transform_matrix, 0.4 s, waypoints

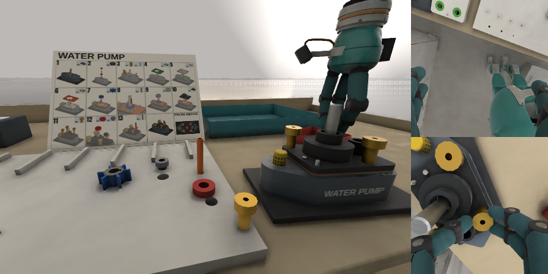R 343 -394 110, -1 0 -100, 71 -71 0, 19, tips 0 -17 144, 12 19 146, -12 19 146. L 344 275 398, 0 0 -100, 0 -100 0, 126, tips 0 75 145, 12 -74 147, -12 -74 147. Base. Head -29 18. Camera 190 -45 186, 83 -45 -31, -48 -88 0
right matrix: 0.707 0.707 -0.008 0.343 0.707 -0.707 -0.004 -0.394 -0.008 -0.003 -1.000 0.110; gripper: 0.019; thumb: 0.000 -0.017 0.144; index: 0.012 0.019 0.146; middle: -0.012 0.019 0.146
left matrix: 1.000 0.002 0.000 0.344 0.002 -1.000 -0.001 0.275 0.000 0.001 -1.000 0.398; gripper: 0.126; thumb: 0.000 0.075 0.145; index: 0.012 -0.074 0.147; middle: -0.012 -0.074 0.147
base: 0.000 0.000 0.000
head: -0.499 0.319

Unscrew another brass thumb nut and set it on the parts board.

right matrix: 0.479 0.878 -0.008 0.342 0.878 -0.480 -0.006 -0.394 -0.009 -0.004 -1.000 0.111; gripper: 0.000; thumb: 0.000 -0.008 0.142; index: 0.012 0.009 0.144; middle: -0.012 0.010 0.144
head: -0.496 0.317
